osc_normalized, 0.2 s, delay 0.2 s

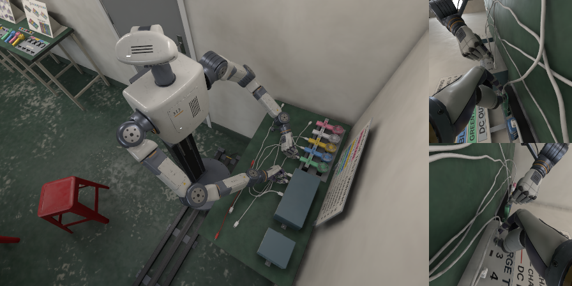R 538 195 55, 79 24 -57, -27 96 3, 3, tips 16 35 124, 16 60 125, 6 45 62, -10 43 55, -22 42 50. L 506 357 52, 84 11 -53, -16 99 -4, 1, tips 15 -36 124, 16 -59 125, 6 -45 62, -10 -43 56, -22 -42 51. Base. Camera 647 -280 1214, -41 30 -86, 73 68 -11

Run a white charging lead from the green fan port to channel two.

[0.004, 0.002, -0.002, -0.017, -0.002, 0.006, 1.00, 0.002, 0.007, -0.003, 0.000, -0.007, -0.003, 0.000, 0.000, 0.000, 0.000, 0.000, 0.000, 0.000, 0.000, 0.000, 0.004, -0.001, 0.000, 0.005, 0.006, -0.012, 1.00, 0.006, -0.032, -0.016, 0.007, 0.030, -0.020, 0.000, 0.000, 0.000, 0.000, 0.000, 0.000, 0.000, 0.000, 0.000, 0.000, 0.000, 0.000]
